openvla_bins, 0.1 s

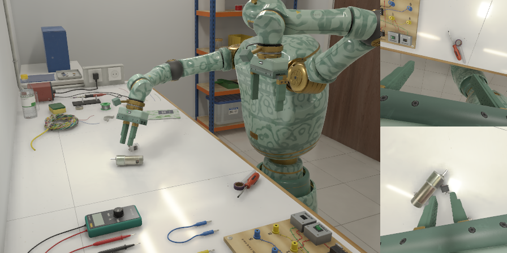R -233 55 1364, -22 97 -2, -84 -18 52, 25. L 209 -71 1021, 1 94 34, -38 -32 87, 110. Camera 592, -1 -94 -35

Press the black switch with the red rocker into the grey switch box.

128 128 128 128 128 128 59 128 128 128 128 128 128 255
